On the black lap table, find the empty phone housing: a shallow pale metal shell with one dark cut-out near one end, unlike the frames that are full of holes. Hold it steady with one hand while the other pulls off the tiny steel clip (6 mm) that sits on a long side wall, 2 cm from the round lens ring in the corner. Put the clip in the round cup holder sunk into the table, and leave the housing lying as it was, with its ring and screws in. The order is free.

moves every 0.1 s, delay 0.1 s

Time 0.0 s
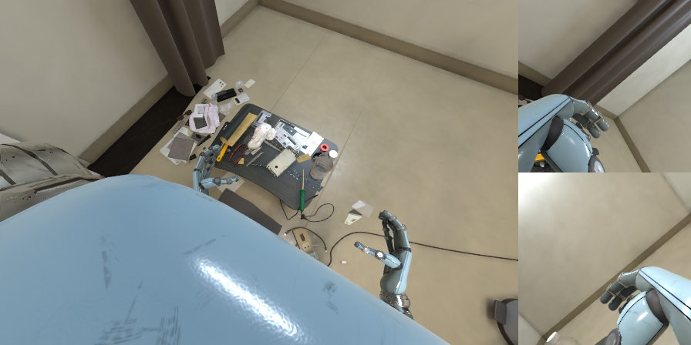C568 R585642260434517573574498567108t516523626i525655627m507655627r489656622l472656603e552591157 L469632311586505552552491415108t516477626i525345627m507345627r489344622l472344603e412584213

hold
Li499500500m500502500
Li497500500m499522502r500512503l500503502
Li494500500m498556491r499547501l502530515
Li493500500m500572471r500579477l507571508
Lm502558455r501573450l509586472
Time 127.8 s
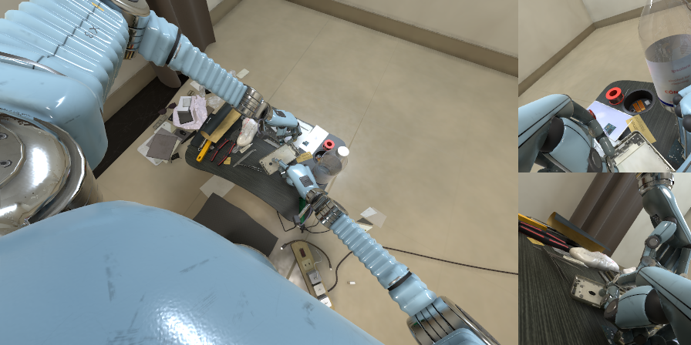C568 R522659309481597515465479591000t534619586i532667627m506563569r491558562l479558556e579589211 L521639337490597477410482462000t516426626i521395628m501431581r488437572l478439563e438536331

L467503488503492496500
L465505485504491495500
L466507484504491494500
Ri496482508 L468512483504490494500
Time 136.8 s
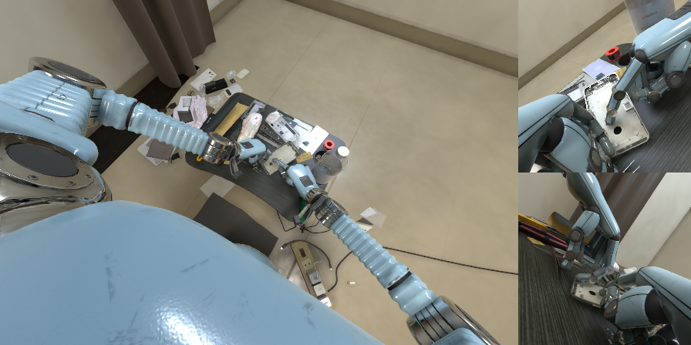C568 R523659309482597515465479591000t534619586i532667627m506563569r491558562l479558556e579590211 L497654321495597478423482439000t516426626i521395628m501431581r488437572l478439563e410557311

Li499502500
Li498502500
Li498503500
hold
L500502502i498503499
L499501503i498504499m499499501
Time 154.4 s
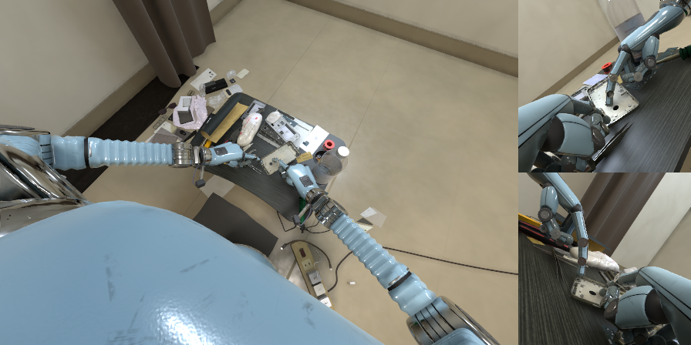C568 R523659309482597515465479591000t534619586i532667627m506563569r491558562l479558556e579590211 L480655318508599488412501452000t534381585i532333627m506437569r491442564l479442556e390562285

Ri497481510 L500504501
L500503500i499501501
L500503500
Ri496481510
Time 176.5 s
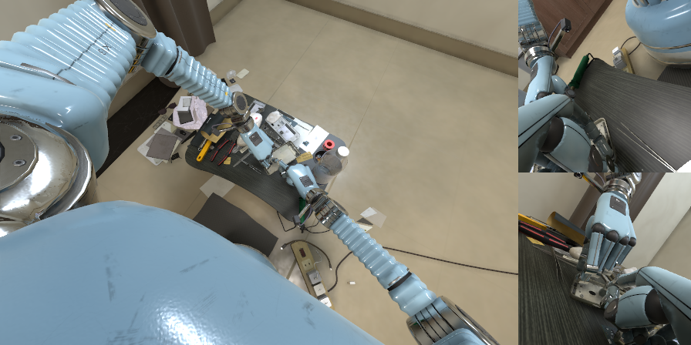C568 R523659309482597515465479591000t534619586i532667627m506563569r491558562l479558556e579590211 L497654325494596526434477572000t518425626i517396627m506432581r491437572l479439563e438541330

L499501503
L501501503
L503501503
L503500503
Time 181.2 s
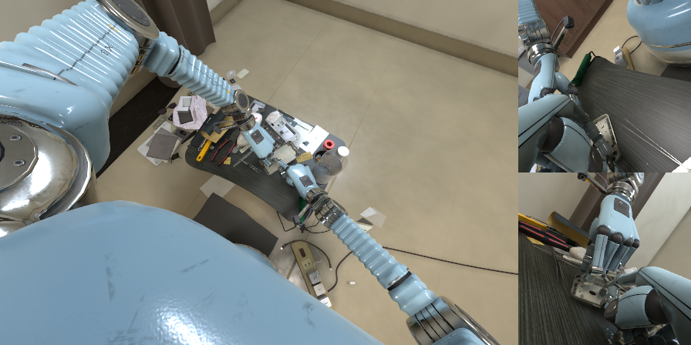C568 R522659309482597515465479591000t534619586i532667627m506563569r491558562l479558556e579590211 L499654327494597525434477572000t517425626i517395627m506432581r491437572l479439563e439542330

Li500504500
Ri497481510
Li500501500
hold
Li499500500
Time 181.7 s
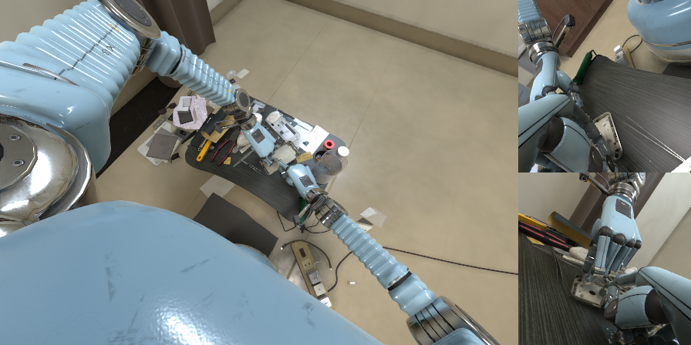C568 R523659309482597515465479591000t534619586i532667627m506563569r491558562l479558556e579590211 L499654328494596526434477572000t517425626i517396627m506432581r491437572l479439563e439542330

L501500500500504501500
L502500498501511502500
L502501497501513501500i500501500
L498502497501507501500
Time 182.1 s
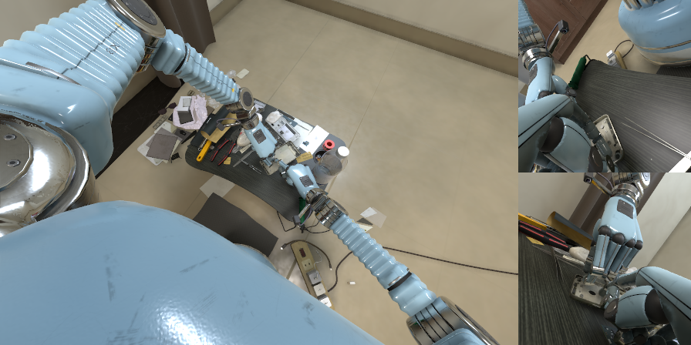C568 R523659309482597515465479591000t534619586i532667627m506563569r491558562l479558556e579590211 L500653327496596527442475578000t517425626i516396627m507432581r491437572l479439563e442541330

Ri496480509 L495502496
L494502496500500500500
L495502499
Ri496481509 L497501501
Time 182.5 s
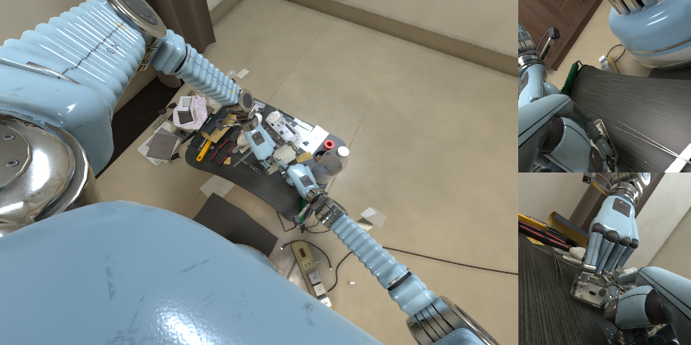C568 R522659309482597515465479591000t534619586i532666627m506563569r491558562l479558556e579590211 L498654326496596528445475580000t517425626i517396627m507432581r491437572l479439563e442541330

L498501502
L500501502i500502500
L501501502
L502500503i500503500
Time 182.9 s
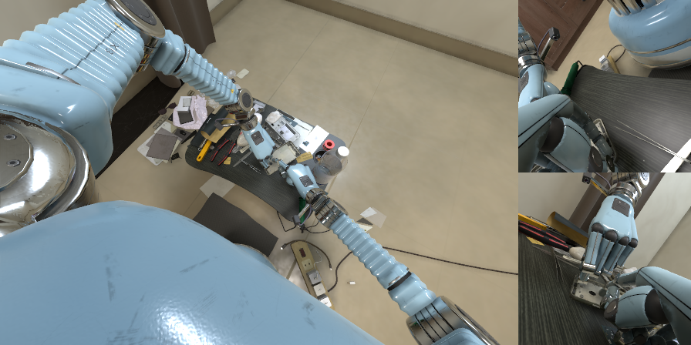C568 R522659309482597515465479591000t534619586i532666627m506563569r491558562l479558556e579590211 L498654326496596528445475580000t517425626i517395628m507432581r491437572l479439563e442541330

L503500503
L503501503i500504499
L502501503
hold
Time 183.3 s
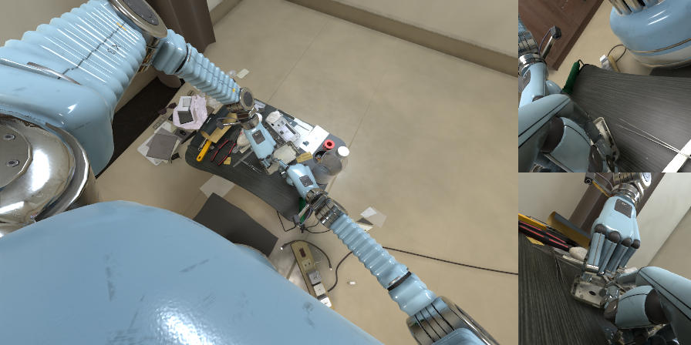C568 R522659309482597515465479591000t534619586i532666627m506563569r491558562l479558556e579590211 L499654327496596528445475580000t517425626i516395628m507432581r491437572l479439563e442541330

Ri496482509
Li500505499
hold
L501501501
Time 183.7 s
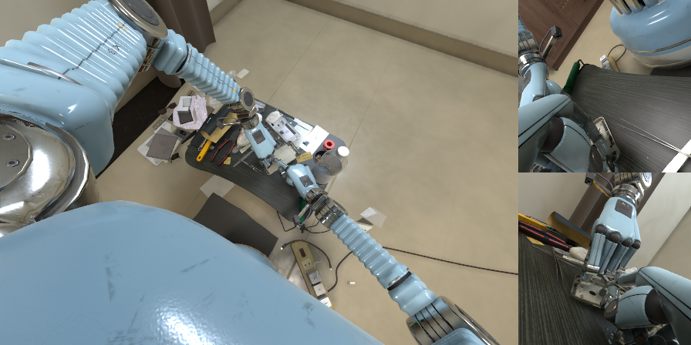C568 R522659309482597515465479591000t534619586i532667627m506563569r491558562l479558556e579590211 L499654327496596528445475580000t517425626i516395627m507432581r491437572l479439563e443542330

L502501499
L501500498
L499501497i500505500
Ri497481510 L498501498i500502500
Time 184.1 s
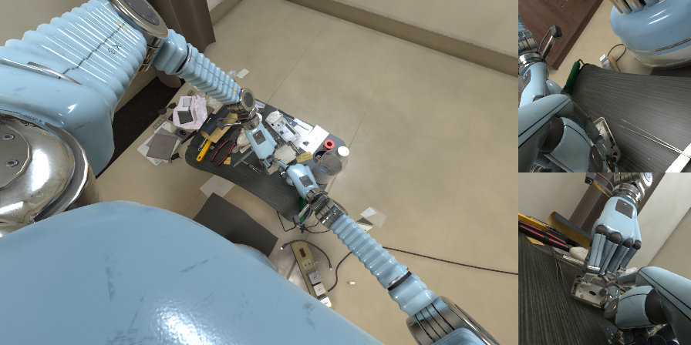C568 R522659309482597515465479591000t534619586i532667627m506563569r491558562l479558556e579590211 L499654326496596528445475580000t517425626i517397627m507432581r491437572l479439563e443541331

L497502499i500500501
L497501500
L497501501
L499501502t499500500
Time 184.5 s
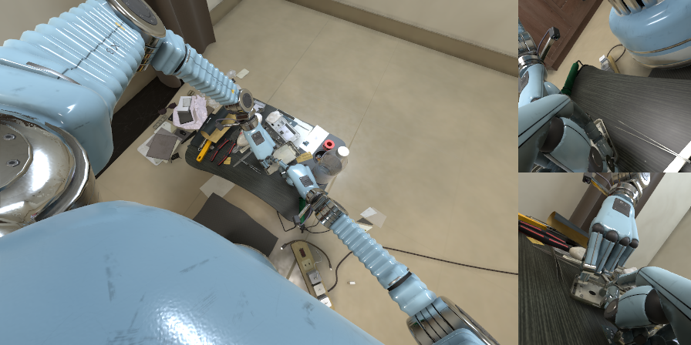C568 R523659309482597515465479591000t534619586i532667627m506563569r491558562l479558556e579590211 L498654326496596528445475580000t517425626i517396628m507432581r491437572l479439563e442541330

L500501503i500501499
L502501503i500502499
L503501503
L503500503
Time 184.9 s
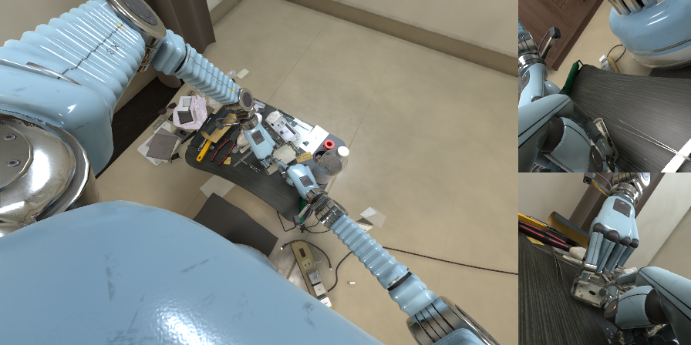C568 R523659309482597515465479591000t534619586i532667627m506563569r491558562l479558556e579590211 L499654327496596528445475580000t517425626i517395627m506432581r491437572l479439563e442541330

Ri496480509 L502500503i500503500
L502501502
Li500504499
hold
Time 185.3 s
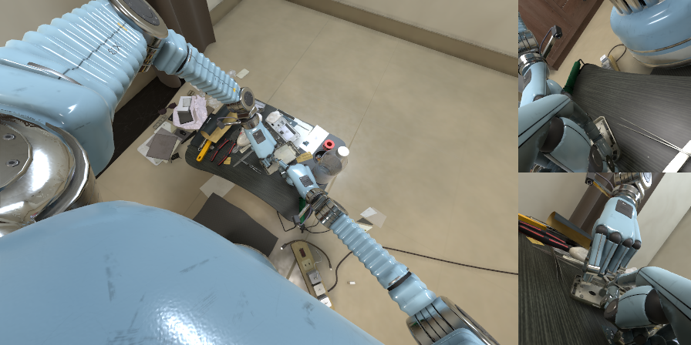C568 R522659309482597515465479591000t534619586i532666627m506563569r491558562l479558556e579590211 L499654327496596528445475580000t517425626i517395627m506432581r491437572l479439563e443542330

hold
Li500504500
Li500505500
hold
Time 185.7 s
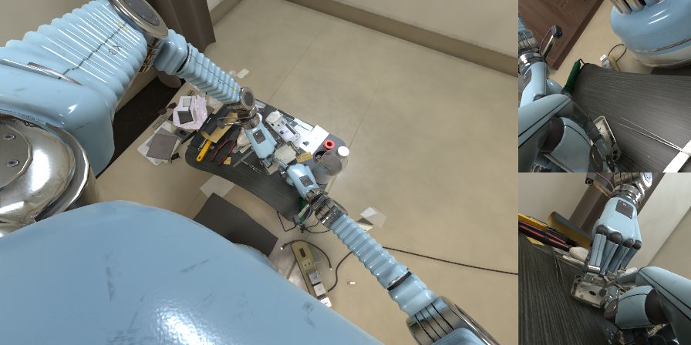C568 R522659309482597515465479591000t534619586i532666627m506563569r491558562l479558556e579590211 L499654327496596528445475580000t517425626i517395627m507432581r491437572l479439563e443542330

Ri496481509 L501500500
L501500499500502500500
L500501498501507501500
L500501498502513502500
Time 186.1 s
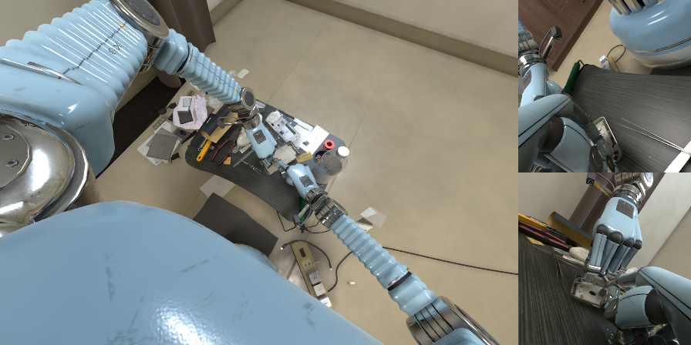C568 R522659309482597515465479591000t534619586i532666627m506563569r491558562l479558556e579590211 L500654327497596528447475581000t517425626i517397628m507432581r491437572l479439563e443541331

Ri496482509 L499501498502516502500
L498502498502515502500i500501500
L498502498502512502500i500500499
L499501500501509501500i500499500
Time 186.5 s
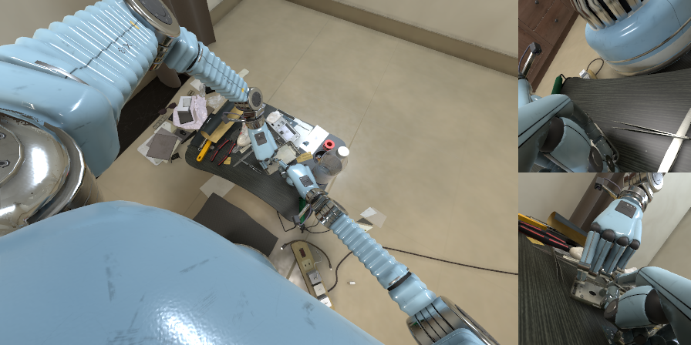C568 R523659309482597515465479591000t534619586i531667627m506563569r491558562l479558556e579590211 L499654326501595532467471590000t517425626i517397628m507432581r491437572l479439563e448541331

L499501501500505501500
Ri497481510 Li500501500
L499501501500500500500
hold
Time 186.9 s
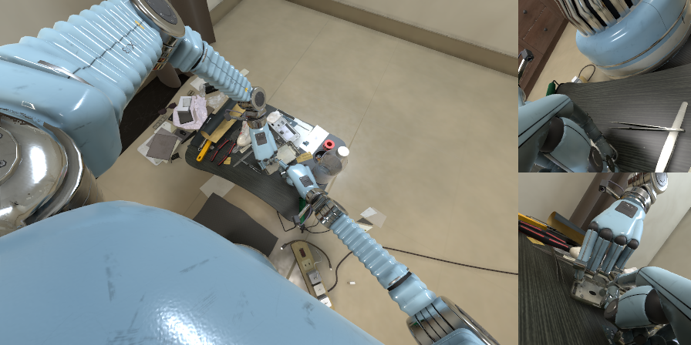C568 R523659309482597515465479591000t534619586i532667627m506563569r491558562l479558556e579590211 L499654326502595532473470591000t517425626i517395627m507432581r491437572l479439563e450541331

hold
L500501500i500502500
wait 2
Li500503500
hold
L499501501i499503500
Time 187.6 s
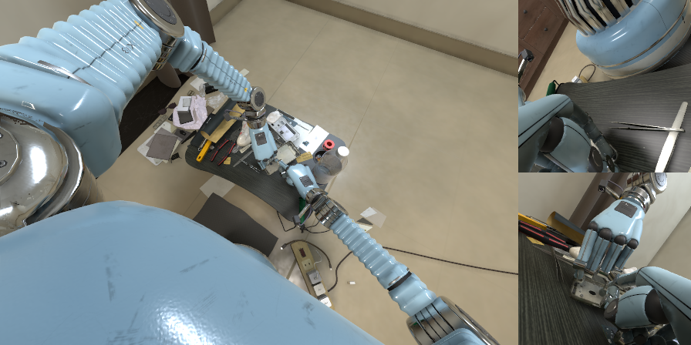C568 R523659309482597515465479591000t534619586i532667627m506563569r491558562l479558556e579590211 L499654326502595532473470591000t517425626i517396628m507432581r491437572l479439563e450541331

Ri496480509
hold
L500501500500499500500
L500501500499493499500i500504499
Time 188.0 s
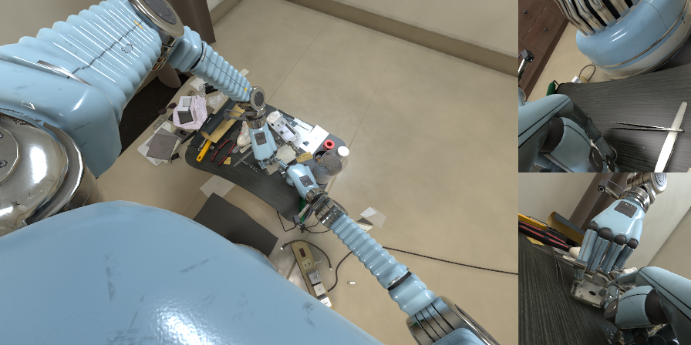C568 R522659309482597515465479591000t534619586i532666627m506563569r491558562l479558556e579590211 L499654326502595532472470591000t517425626i516396628m507432581r491437572l479439563e450541331

L500500500498486499500
L500499500497480498500
L501499500497475497500
L501500500496473497500
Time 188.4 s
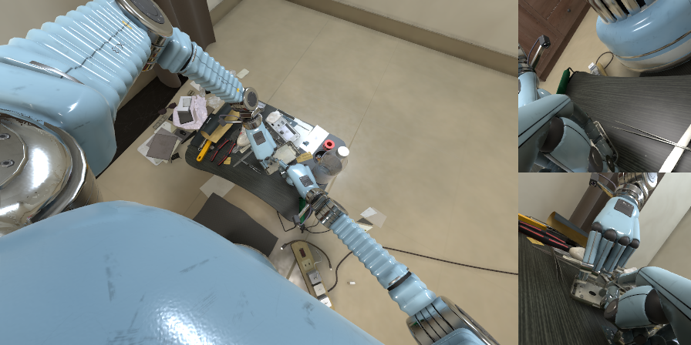C568 R522659309482597515465479591000t534619586i532666627m506563569r491558562l479558556e579590211 L499654326497596529451473583000t517425626i517397627m507432581r491437572l479439563e445541331

L501500501496473497500
L500500501496474496500i500501500
L499500500496474496500i500500501
L498500500496474497500i500500501
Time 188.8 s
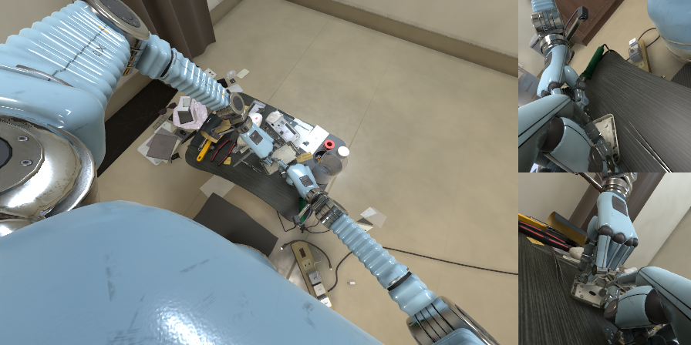C568 R523659309482597515465479591000t534619586i532666627m506563569r491558562l479558556e579590211 L498654326491597521421480558000t517425626i517396627m507432581r491437572l479439563e435542329

Ri496482509 L499501501496474497500i500501500
L499501501496474496500i500501499
L498502501497474496500
L497502501497478497500
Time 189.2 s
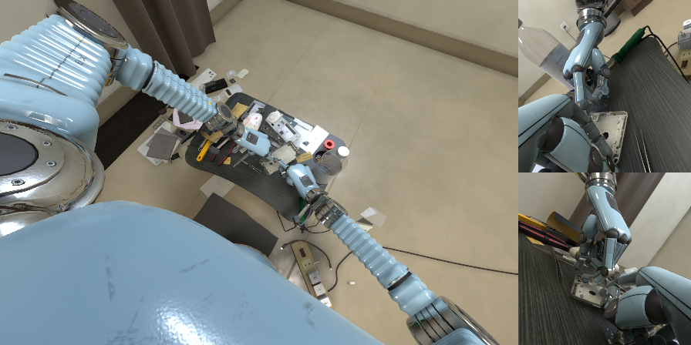C568 R523659309482597515465479591000t534619586i532667627m506563569r491558562l479558556e579590211 L498654326489599511404487523000t517425626i517396627m507432581r491437572l479439563e425544325

L498502500498483498500
L499501501499488499500
Ri497481510 L499501500499492499500
L499501500499496499500
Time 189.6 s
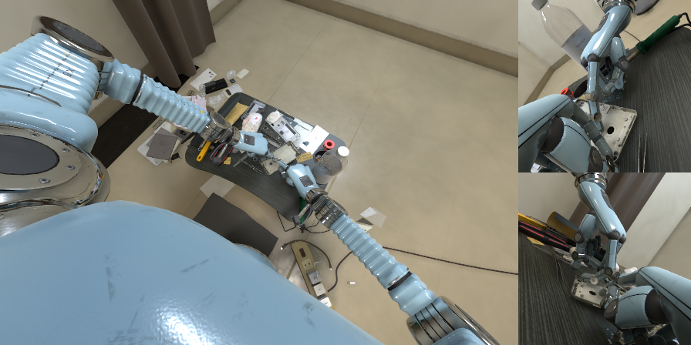C568 R523659309482597515465479591000t534619586i532667627m506563569r491558562l479558556e579590211 L497654326489599506401489500000t517425626i517396627m507432581r491437572l479439563e417548320

L500501500
hold
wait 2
L499501500
L499502499
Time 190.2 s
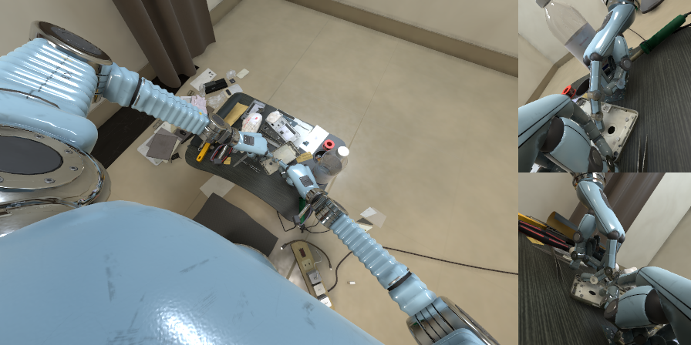C568 R523659309482597515465479591000t534619586i532667627m506563569r491558562l479558556e579590211 L497654326490599505401490498000t517425626i517396627m507432581r491437572l479439563e416549319

L499502499
L499502499
Ri496480509 L499502498
L499502497i500502500
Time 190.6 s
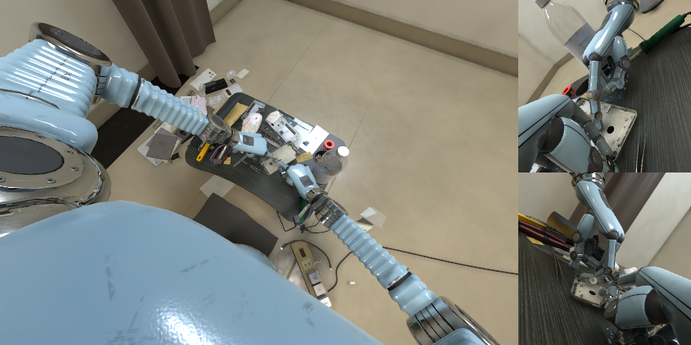C568 R523659309482597515465479591000t534619586i532667627m506563569r491558562l479558556e579590211 L496654326490599505401490498000t517425626i517395627m507432581r491437572l479439563e416549319

L500502497
L500502497
L500502497
L500502497i500503500
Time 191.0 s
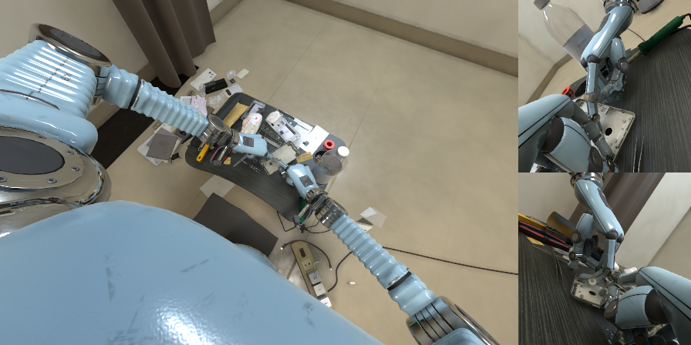C568 R522659309482597515465479591000t534619586i532666627m506563569r491558562l479558556e579590211 L497654324490599505401490498000t517425626i517395627m507432581r491437572l479439563e415549319

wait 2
Li500504500
hold
Ri496481509
hold
Ri496482510 L501501501i500504500
L502501502i500505500
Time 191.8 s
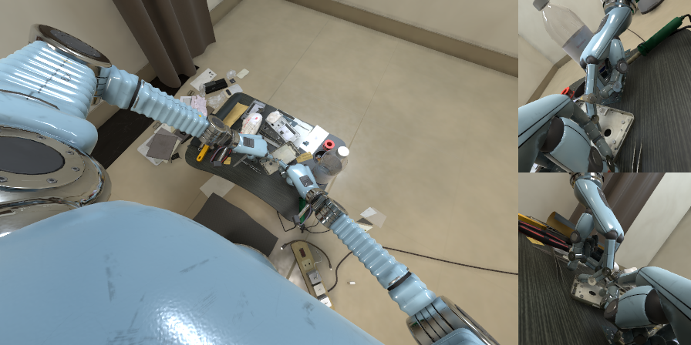C568 R522659309482597515465479591000t534619586i532666627m506563569r491558562l479558556e579590211 L497654324490599505401490498000t517425626i516396627m507432581r491437572l479439563e415549318

L502501504
L501501505
Ri496482509 L500501504
L499501503
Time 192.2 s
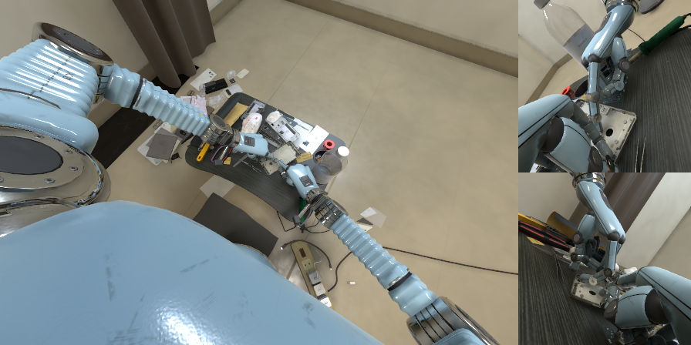C568 R523659309482597515465479591000t534619586i532667627m506563569r491558562l479558556e579590211 L497654325490599505401490498000t517425626i517398627m507432581r491437572l479439563e416549319

Li500502500
L498502501i499502500
L498502500
L498502500i500502500m500499500
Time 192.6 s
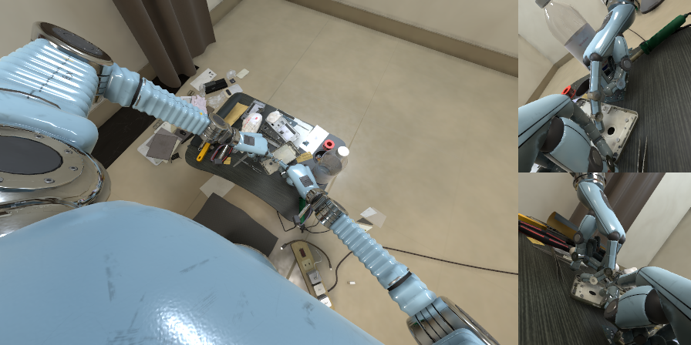C568 R523659309482597515465479591000t534619586i532667627m506563569r491558562l479558556e579590211 L497654326490599505401490498000t517426626i517397627m507432581r491437572l479439563e416549319

Ri497482508 Li500502500
hold
hold
Ri496481509 L499502499i500502500
L499502498
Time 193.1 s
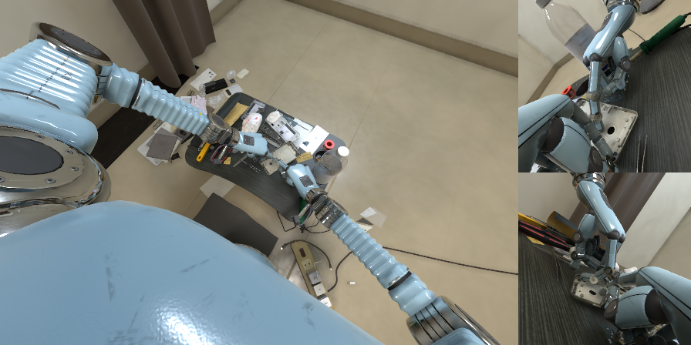C568 R523659309482597515465479591000t534619586i532667626m506563569r491558562l479558556e579590211 L497654326490599505401490498000t517426626i517397627m507432581r491437572l479439563e416549319

L499502497
L499502497
L500503497
L500503496
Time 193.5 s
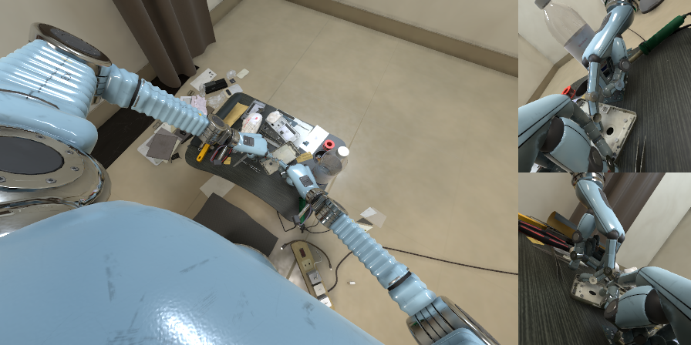C568 R522659309482597515465479591000t534619586i532667627m506563569r491558562l479558556e579590211 L497654325490599505401490498000t517425626i517396628m507432581r491437572l479439563e416549319

L500502496
L500502497
hold
Ri496481510 L500502498
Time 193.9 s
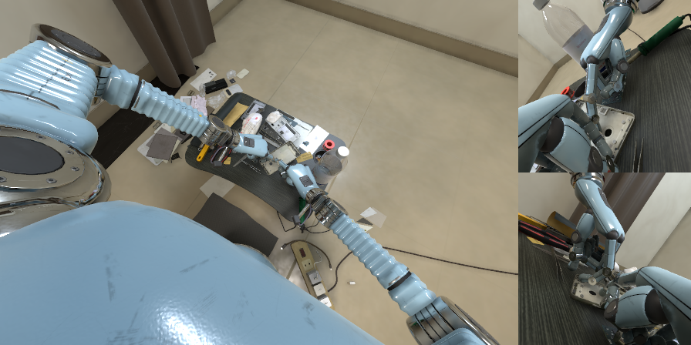C568 R522659309482597515465479591000t534619586i532667627m506563569r491558562l479558556e579590211 L497654324490599506401490498000t517425626i517396627m507432581r491437572l479439563e416549319

hold
hold
hold
hold
L501501499
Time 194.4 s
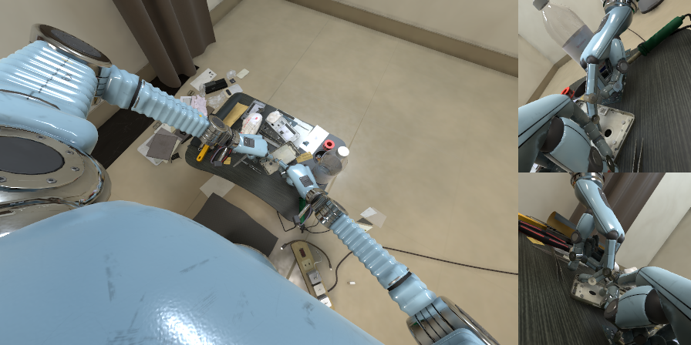C568 R523659309482597515465479591000t534619586i532667627m506563569r491558562l479558556e579590211 L497654324490599506401490498000t517425626i517396627m507432581r491437572l479439563e416549319

L503501501499499500500
L503500502499494499500
L501500503498487499500
L500501503497484498500
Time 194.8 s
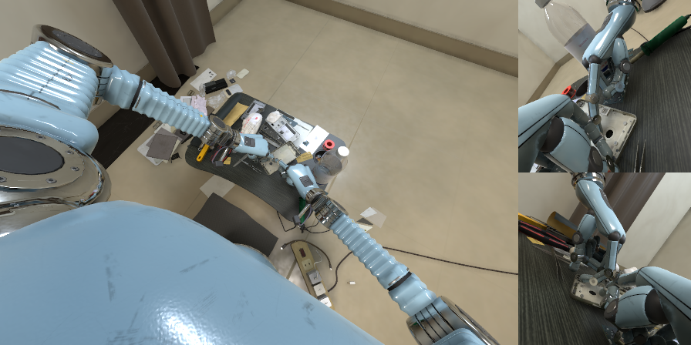C568 R523659309482597515465479591000t534619586i532667627m506563569r491558562l479558556e579590211 L498654324490599504401490494000t517425626i517397627m507432581r491437572l479439563e415550318

L499501502498483498500i501500500
L498501501498483498500
Ri497480510 L499502500498485498500
L499502499499491499500
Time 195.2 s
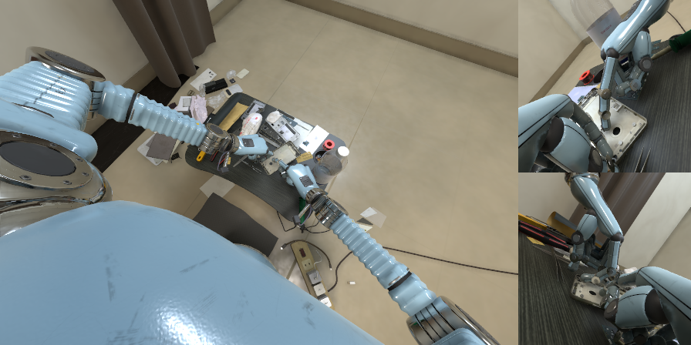C568 R523659309482597515465479591000t534619586i532667627m506563569r491558562l479558556e579590211 L497654325492600498405492470000t517425626i518397628m507431581r491437572l479439563e410555313

L498502499i499499500
L498502499i498499500
L498502499500500500500i498500500
hold
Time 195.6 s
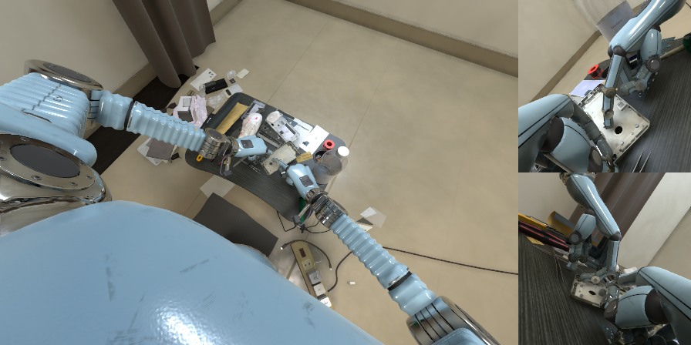C568 R523659309482597515465479591000t534619586i532667627m506563569r491558562l479558556e579590211 L497655324493600497408493462000t517425626i517396627m507431581r491437572l479439563e408557310

hold
Ri496480510 L499502499
hold
L499502498i499502500
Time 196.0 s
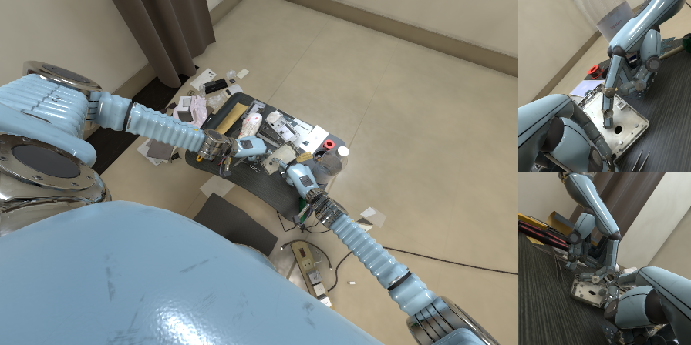C568 R523659309482597515465479591000t534619586i532667627m506563569r491558562l479558556e579590211 L497654324494600497408493462000t517425626i516395627m507431581r491437572l479439563e408557310

L500502497
L500502496
L501503496i500503500
Ri495480509 L501503496
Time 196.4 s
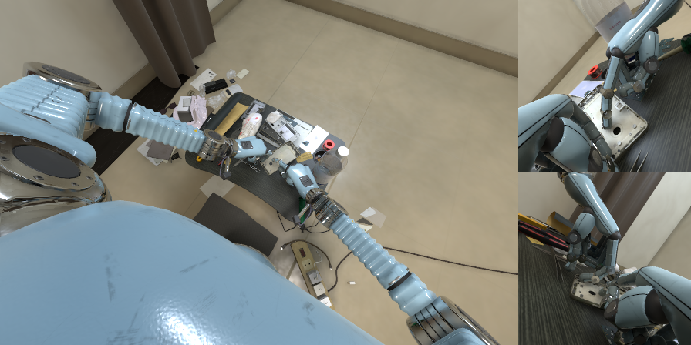C568 R523659309482597515465479591000t534619586i532667627m506563569r491558562l479558556e579590211 L497654323494600497408493462000t517425626i516395628m507431581r491437572l479439563e408557310

Li500504500
hold
hold
L500502496i500505499
hold
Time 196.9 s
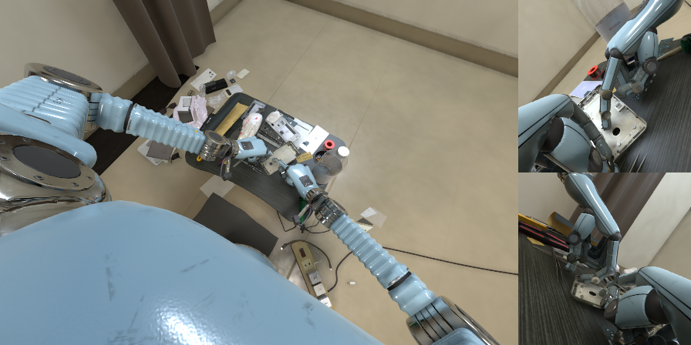C568 R522659309482597515465479591000t534619586i531666627m506563569r491558562l479558556e579590211 L497654323494600497408493462000t517425626i516395628m507431581r491437572l479439563e408558309

Ri497481509 L500502495
L500502495
L501502496i500506499
Ri496482509 L502502498
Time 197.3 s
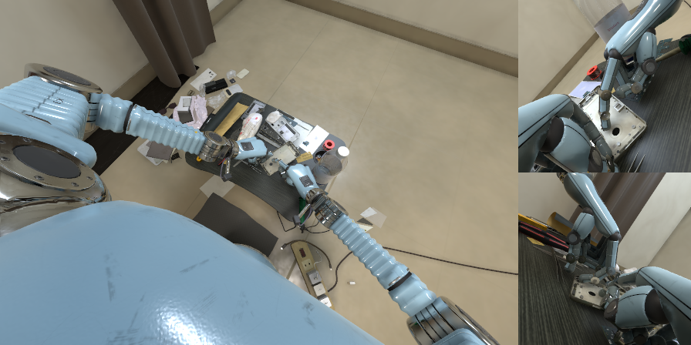C568 R522659309481597515465479591000t534619586i532666627m506563569r491558562l479558556e579589210 L497654322493600497408493462000t517425626i516395628m507431581r491437572l479439563e408558309

L503501500
L503500501
Ri496483509 L502500502i500504499
L501500504
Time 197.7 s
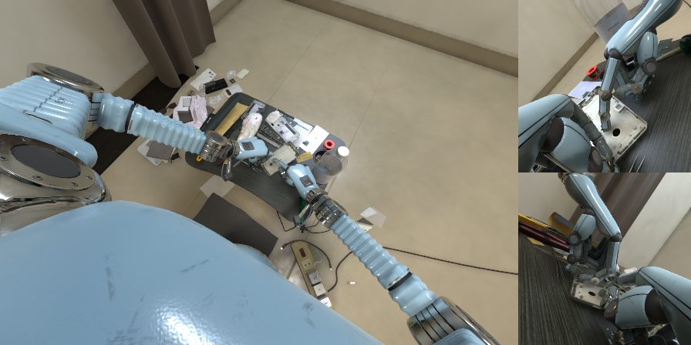C568 R522659309481597515465479591000t534619586i532666627m506563569r491558562l479558556e579589210 L498655323493600497408493462000t517425626i517398627m507432581r491437572l479439563e408558310

L499500505i500501500
Li500499500
L499501502
Ri495483508 Li501499500
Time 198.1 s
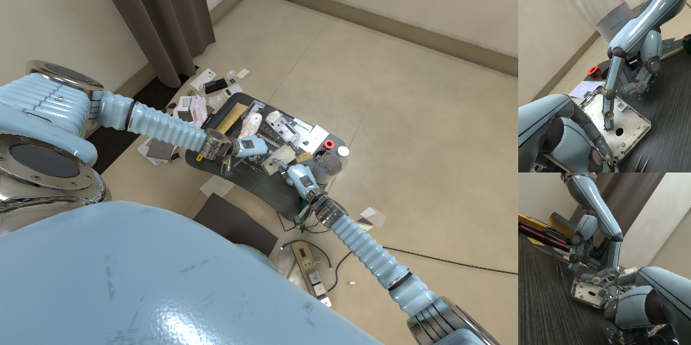C568 R522659309481597515464479591000t534619586i532666628m506563569r491558562l479558556e579589211 L498654324493600497408493462000t517426626i517397627m507431581r491437572l479439563e409557310

hold
Ri495484508 Li500500501
hold
Li498500500
Ri496485508 L499501499i498500500
L498501498
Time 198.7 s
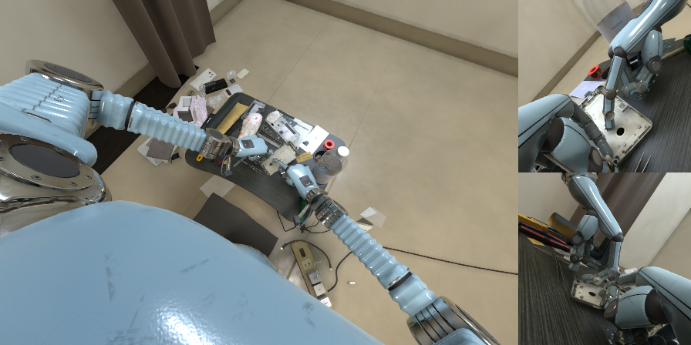C568 R522659309481597515464479591000t534619586i532666628m506563569r491558562l479558556e579589211 L498654324494600497408493462000t517425626i517396628m507431581r491437572l479439563e409557310

L497502499i499501500
L498502499
L498502499
L498501499i499502500
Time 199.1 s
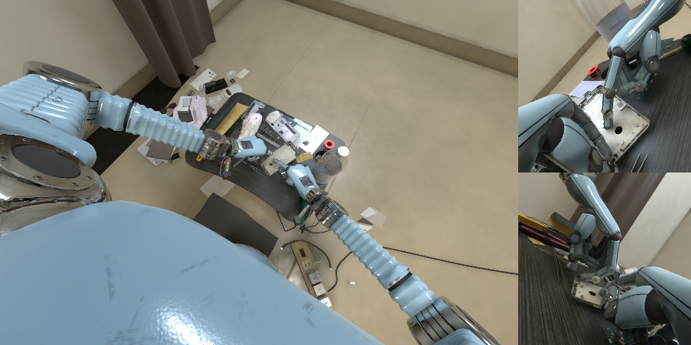C568 R522659309481597515464479591000t534619586i532667627m506563569r491558562l479558556e579589211 L497654324494600497408493462000t517425626i516396628m507431581r491437572l479439563e408557310

L499501498
L500502498
L501502498
Ri496484508 L501502497i500503499
